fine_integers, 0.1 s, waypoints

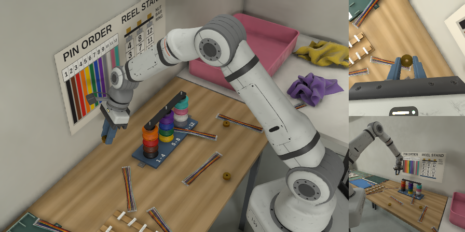R 479 -464 960, 35 5 -94, 13 -99 0, 25. Base. Camera 627 495 1896, -27 -70 -66, -93 36 1
47904,-46361,96050,-30631,-1951,-5504,2526,0,0,0

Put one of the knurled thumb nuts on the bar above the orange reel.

40408,-48357,99320,-30058,-4483,-5357,1939,60,-1,0
